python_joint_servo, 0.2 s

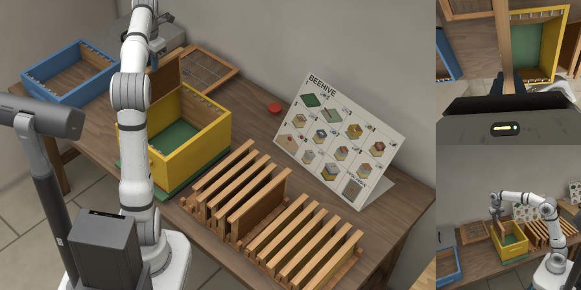R joints -11 15 80 0 85 42, 565 94 368, 0 0 -100, -53 -85 0, 21. Torso joints 349. Base. Camera -817 -396 1552, 67 13 -73, 19 -98 0
arm.servo_j([-0.184, 0.265, 1.397, -0.002, 1.478, 0.740])
arm.gripper.move(0.021)
torso.move(0.349)
base.move(0.000, 0.000, 0.000)

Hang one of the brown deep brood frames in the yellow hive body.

arm.servo_j([-0.184, 0.264, 1.458, -0.002, 1.418, 0.740])
arm.gripper.move(0.000)
